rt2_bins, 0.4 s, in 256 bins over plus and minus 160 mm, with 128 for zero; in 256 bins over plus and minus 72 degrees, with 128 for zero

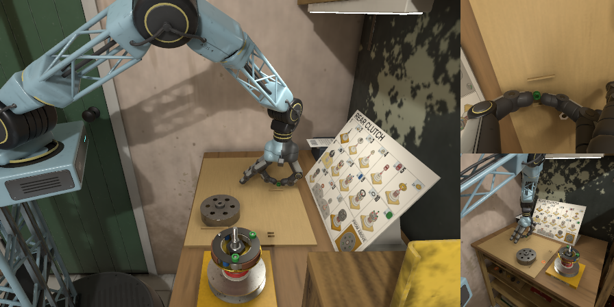R 777 -121 19, -2 2 -100, -82 57 3, 12, tips 0 -19 158, 30 124 157, 0 16 160, -30 121 160. Camera 329 -831 570, 31 83 -46, 93 -37 -4

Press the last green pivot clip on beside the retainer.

0 128 128 128 128 128 128 249 128 130 127 128 126 130 128 124 127 128 124 130
